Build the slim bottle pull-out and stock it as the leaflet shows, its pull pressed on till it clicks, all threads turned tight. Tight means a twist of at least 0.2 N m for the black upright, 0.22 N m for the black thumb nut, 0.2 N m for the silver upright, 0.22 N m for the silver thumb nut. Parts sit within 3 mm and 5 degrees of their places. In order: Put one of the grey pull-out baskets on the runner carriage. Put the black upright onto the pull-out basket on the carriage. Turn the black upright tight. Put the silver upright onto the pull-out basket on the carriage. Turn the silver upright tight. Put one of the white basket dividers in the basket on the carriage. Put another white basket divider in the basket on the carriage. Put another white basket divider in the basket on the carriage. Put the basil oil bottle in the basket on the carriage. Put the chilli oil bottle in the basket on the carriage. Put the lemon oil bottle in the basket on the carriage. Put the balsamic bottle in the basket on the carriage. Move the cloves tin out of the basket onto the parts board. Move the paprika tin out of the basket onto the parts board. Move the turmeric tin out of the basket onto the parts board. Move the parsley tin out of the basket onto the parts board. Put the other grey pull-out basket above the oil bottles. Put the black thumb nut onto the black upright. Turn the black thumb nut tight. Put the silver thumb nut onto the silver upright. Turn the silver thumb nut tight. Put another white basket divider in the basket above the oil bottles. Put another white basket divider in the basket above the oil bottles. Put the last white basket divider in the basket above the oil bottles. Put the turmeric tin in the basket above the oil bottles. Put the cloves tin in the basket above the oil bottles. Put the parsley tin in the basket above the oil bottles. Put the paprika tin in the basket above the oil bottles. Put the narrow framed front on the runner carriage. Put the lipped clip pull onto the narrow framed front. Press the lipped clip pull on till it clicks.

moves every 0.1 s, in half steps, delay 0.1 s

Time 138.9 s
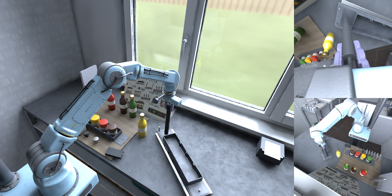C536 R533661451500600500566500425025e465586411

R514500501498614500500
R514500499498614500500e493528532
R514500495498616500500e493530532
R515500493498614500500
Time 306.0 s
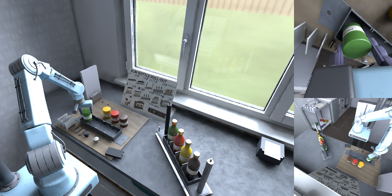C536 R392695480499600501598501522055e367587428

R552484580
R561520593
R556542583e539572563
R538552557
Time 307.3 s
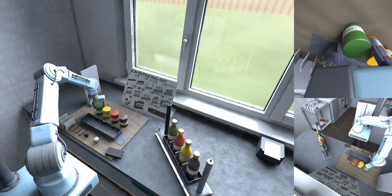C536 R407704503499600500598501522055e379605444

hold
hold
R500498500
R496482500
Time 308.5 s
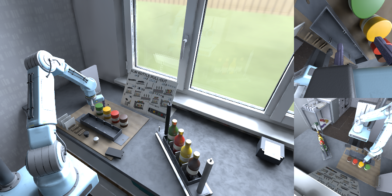C536 R411692483499600501585500553069e385582431

R522548405500454500500
R516544429500466498500
R510530455498480498500
R504518476498490500500
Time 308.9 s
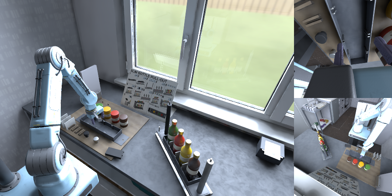C536 R417702459500600502558499582069e399577429

hold
hold
R500498502500500500500
R500500500
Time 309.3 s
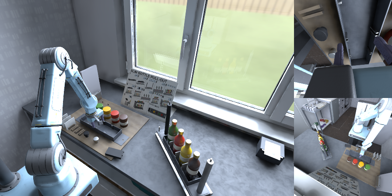C536 R417704456500600501554499584069e402577430

R500500500
hold
hold
R500516500500500500460
R500532500500500500460
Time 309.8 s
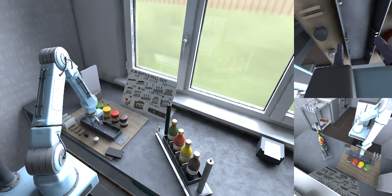C536 R417704456500600501554499584069e402577430

R500534502500500500460
R502528502500500500461
R502520504
R504514504
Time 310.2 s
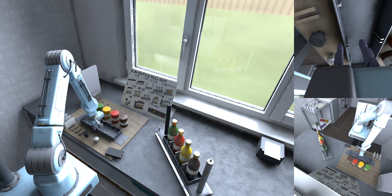C536 R417710456500600501554500584037e405582434

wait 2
R500500500
hold
R500500500500500500482
hold
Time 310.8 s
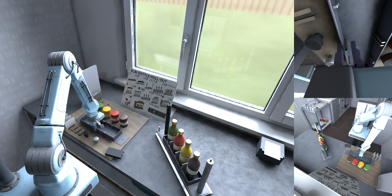C536 R418713457500600501554500584018e406584435

hold
hold
hold
hold
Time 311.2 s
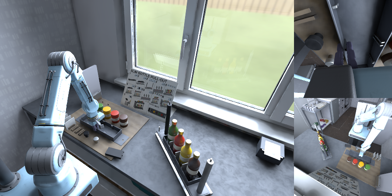C536 R418713457500600501554500584009e406584435

R500498500
R502484500e487488491
R504464498e480474478
R515440493502504500500e485456463
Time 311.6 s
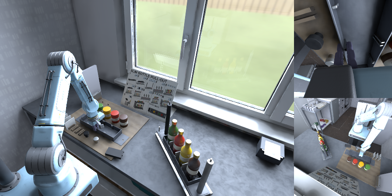C536 R418712457500600500554500584009e405583434

R531424486502506500500
R556420478500510500500
R575422468500514498500
R587426461500518498500
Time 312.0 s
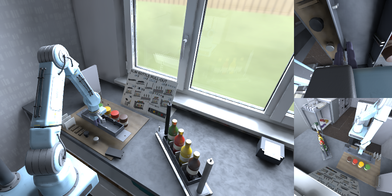C536 R425697454499600500558500582008e404572425

R594432459500518500500
R598438458500518500500e538468457
R598440460500520500500e531474460
R596440460502520498500e531478460
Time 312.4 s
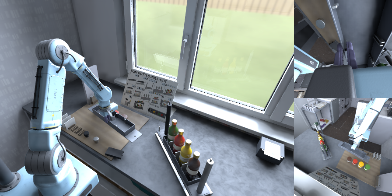C536 R446682445499600500568500573008e411563414

R598440460502518498500
R598440458500518500500
R600440458500518498500
R598440458500518498500
